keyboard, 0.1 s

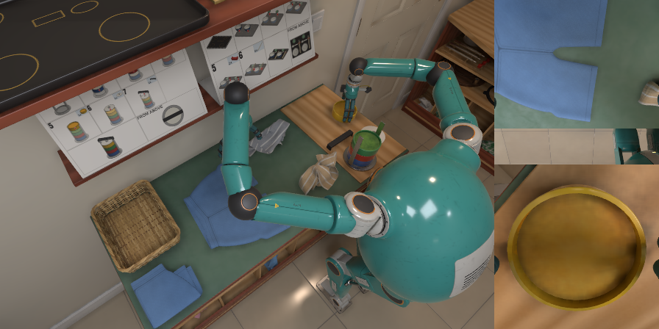R 426 1091 1046, 1 100 0, -7 0 -100, 126, tips 0 -72 145, 12 71 147, -12 71 147. L -44 860 656, 1 100 -1, 84 0 55, 126, tips 0 75 145, 12 -74 147, -12 -74 147. Base. Camera 1148, -2 83 56, 100 3 0

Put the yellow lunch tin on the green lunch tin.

R> f3
